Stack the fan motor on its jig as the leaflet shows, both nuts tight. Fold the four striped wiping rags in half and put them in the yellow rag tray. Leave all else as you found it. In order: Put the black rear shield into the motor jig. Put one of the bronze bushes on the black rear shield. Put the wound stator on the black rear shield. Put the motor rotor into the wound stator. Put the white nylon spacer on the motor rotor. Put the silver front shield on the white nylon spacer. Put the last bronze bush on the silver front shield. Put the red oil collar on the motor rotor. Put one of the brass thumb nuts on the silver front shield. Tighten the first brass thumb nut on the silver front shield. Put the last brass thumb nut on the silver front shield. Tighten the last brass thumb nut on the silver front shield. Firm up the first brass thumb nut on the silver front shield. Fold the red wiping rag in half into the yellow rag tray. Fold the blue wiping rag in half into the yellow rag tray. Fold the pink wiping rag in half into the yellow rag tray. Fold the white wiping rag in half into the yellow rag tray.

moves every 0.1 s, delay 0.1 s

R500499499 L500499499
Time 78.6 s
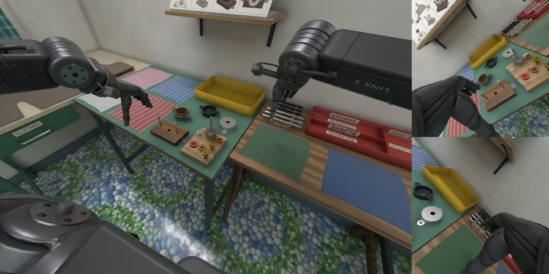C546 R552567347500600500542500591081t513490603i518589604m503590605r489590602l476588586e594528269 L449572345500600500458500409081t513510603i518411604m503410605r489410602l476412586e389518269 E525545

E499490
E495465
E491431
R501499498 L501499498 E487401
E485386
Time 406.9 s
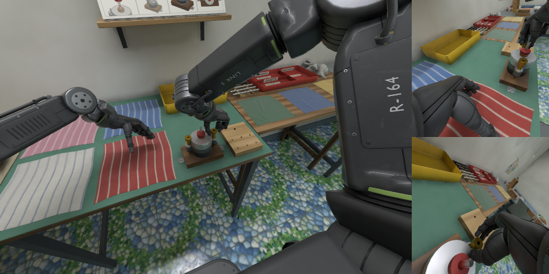C546 R508591347500600500577500564024t512520605i520557605m505557606r491535551l482534546e548504309 L448597338539582459465472410081t513510603i518411604m503410605r489410602l476412586e393555266 E480545

R500499499500454500500
R500500499500447500500l500500501e557517506
R500500498500444501500l500500501e572536512
R500500498500442501500e581554514
R501499499501442501500e580564509
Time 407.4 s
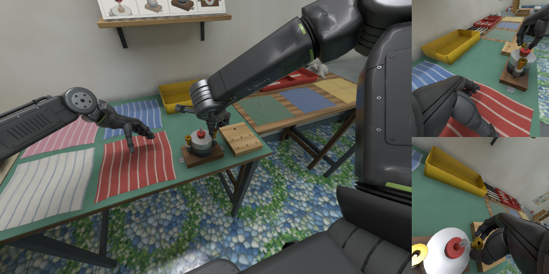C546 R508591347501600499529501596024t512521605i520557605m505557605r491533555l482533550e564506310 L448597338539582459465472410081t513510603i518411604m503410605r489410602l476412586e393555266 E480545

R501499499501442501500e574567502
R502498500501443501500
R502499500501443501500e549550491
R502499500501444502500
R501499500501449502500
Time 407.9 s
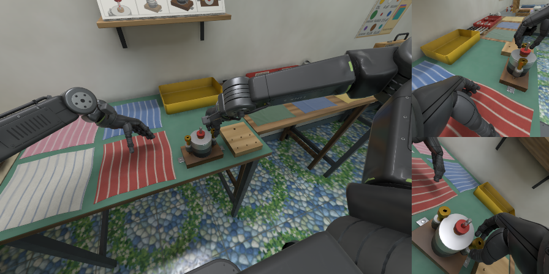C546 R507591346501600499454502589024t512521605i520557605m505557605r491534555l482533550e590528310 L448597338539583459465472410081t513510603i518411604m503410605r489410602l476412586e392555266 E480545

R501499500501458502500
R500499500501472502500
hold
R500499499500493501500
hold
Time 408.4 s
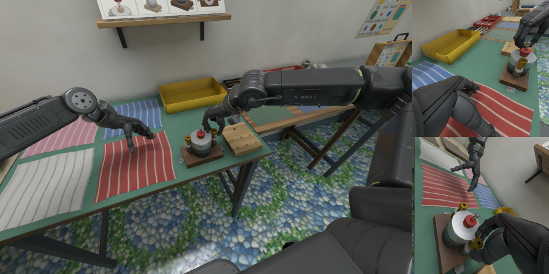C546 R508591346500600500416500554024t512521605i520557605m505557605r491534555l482533550e597536308 L448597338539582459465472410081t513510603i518411604m503410605r489410602l476412586e392555266 E480545

hold
R500499499
hold
Rt500504499i500499500m500498500
Rt500506499i500496500m500496500
Rt500506500
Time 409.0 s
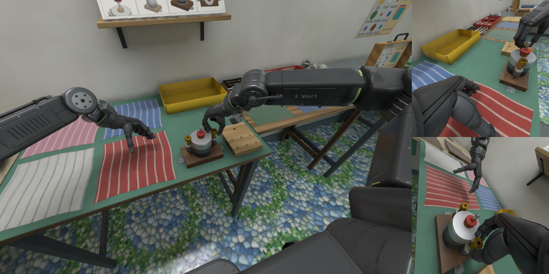C546 R508591346500600500414500552022t512522604i520557605m505557605r491534555l482533550e597536308 L448597338539582459465472410081t513510603i518411604m503410605r489410602l476412586e392555266 E480545

Rt500499500i500496500m500496500
Ri500496500m500500501
Rt501504499i500499500m500499500
Rt501512497i499497499m500496498r500500499l500500499
Rt501515496i499496498m499494497r500500497l501500498
R500499499500501500500t501512497m500495498
R500499499500507500500t501512497i499495498l501500498
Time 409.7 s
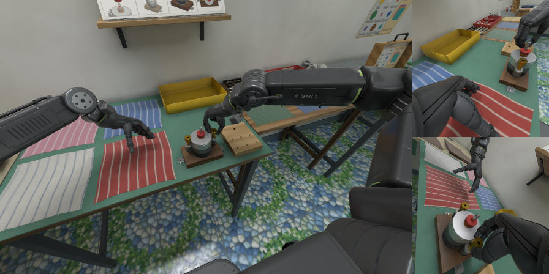C546 R508591346500600500415500552016t513525604i520553605m505554605r491534554l482533549e597536308 L448597338539583459465472410081t513510603i518411604m503410605r489410602l476412586e392555266 E480545

R500499499500515500500m500495498r500500498l501500498
R500499499500524500500r500500498
R500499500500531500500r500500498l500500498
R500499500500536500500
R499499500501538500500t501512497i499494499m500494498r500500498l500500498
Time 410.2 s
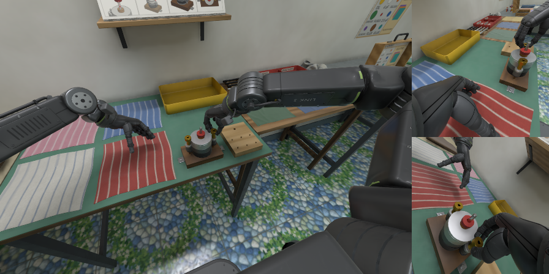C546 R508591346500600499430500572015t512525604i520553605m505554605r492533551l483533546e596535308 L448597338539582459465472410081t513510603i518411604m503410605r489410602l476412586e392555266 E480545

R499499500501539500500t502514495i499493498m500493497r500501498e478486511
R499499500501539500500t502516495l500501498
R500499500500539500500t502517494i499493498m499493497r500501498
R500499500500539500500e467480512
R500499500500539500500t503517494r500501499l500501499e461471509
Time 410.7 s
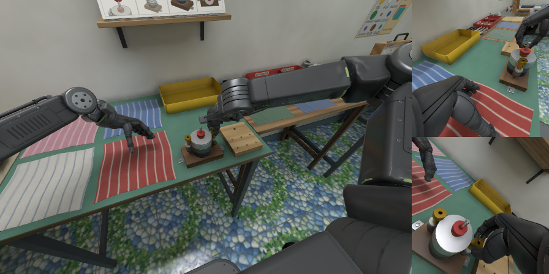C546 R508590346500600499475501597015t511525604i520552605m505553605r492534548l482534544e589530312 L448596338539583459465472410081t513510603i518411604m503410605r489410602l476412586e393555266 E480545

R500499500500539499500e456465506
R501499500500540499500e452462503
R501499500500540499500e450463500
R501499500501540499500r500501499e448464496
R501499500501539499500e447467493
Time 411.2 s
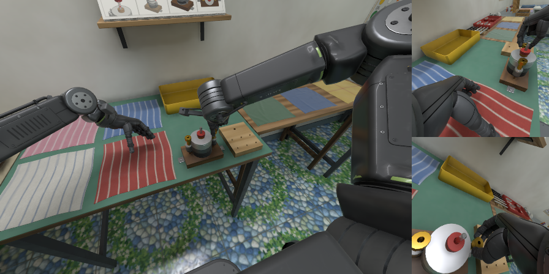C546 R508591346499600499526501597014t511526604i520552605m505553605r492535548l482535543e573518315 L448597338539582459465472410081t513510603i518411604m503410605r489410602l476412586e393555266 E480545

R501499500500539499500e447470491
R502499500500539499500e449474490
R502499500500535499500e454479490
R502499500500529500500e461484490
R502499500500520500500
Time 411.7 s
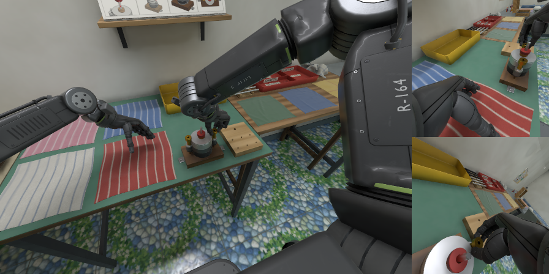C546 R508591347500600500569500572014t511525604i520552605m505552604r492536547l482535543e555507311 L448597338539582459465472410081t513510603i518411604m503410605r489410602l476412586e393555266 E480545

hold
hold
hold
hold
hold
Rt502509498i499497499m500497499
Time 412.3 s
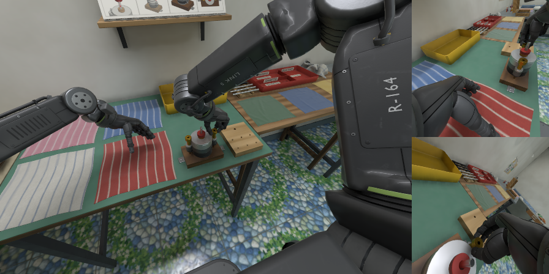C546 R508591347500600500578500562015t511525604i520552605m505552604r492536547l482535543e548504309 L448597338539582459465472410081t513510603i518411604m503410605r489410602l476412586e393555266 E480545

Rt500501500i500499500m500499500
Rt500499500i500501500m500501500
R501499499t500499500i500502500m500502500
Rt500499500i500503500m500503500
Rt500499499i500503500
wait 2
R501500499500494500500
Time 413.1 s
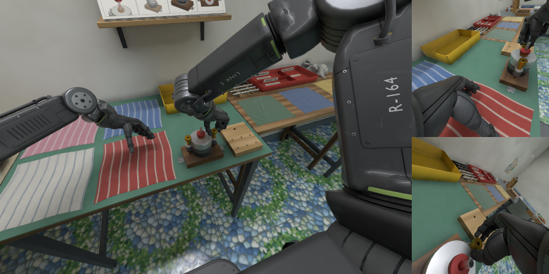C546 R508590347500600500578500562021t511521604i520555605m505556605r492536547l482535543e548504309 L448597338539582459465472410081t513510603i518411604m503410605r489410602l476412586e393555266 E480545

R501500499500485500500t501500500i500501500m500501500r500498502l500499502
R501500499500472500500t501500501i500502500r500498505l500499504
R500499499500459500500m501502500r500498505
R500499499500450501500e545505499
R500499498500445501500t501500500r500500503l500500501e562522506
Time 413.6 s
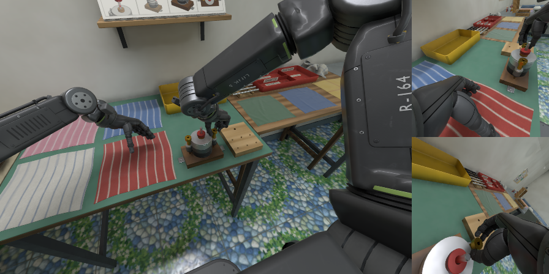C546 R508591347500600499561500579023t511521604i520557605m505557605r492534551l482534546e553503309 L448597338539582459465472410081t513510603i518411604m503410605r489410602l476412586e393555266 E480545

R499500498500443501500r500500501l500500501e574540510
R500500498500442501500r500500502l500500501e580555510
R500499499501442501500l500500501e577565506
R501499499501442501500r500500502l501499503e570567500
R502498499501442501500
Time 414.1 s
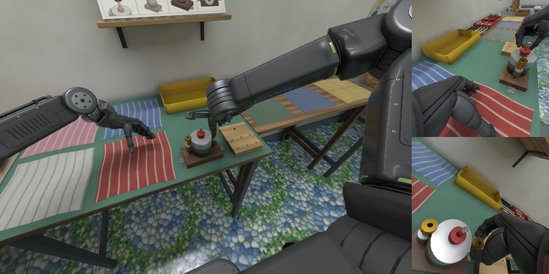C546 R507591346500600498491502600024t512521604i520557605m506558605r492533554l481534548e579517311 L448597338539582459465472410081t513510603i518411604m503410605r489410602l476412586e392555266 E480545

R503499500501443501500
R502498500501446502500
R500498499501453502500i500499500
R499498498501464502500
R498498497501478502500
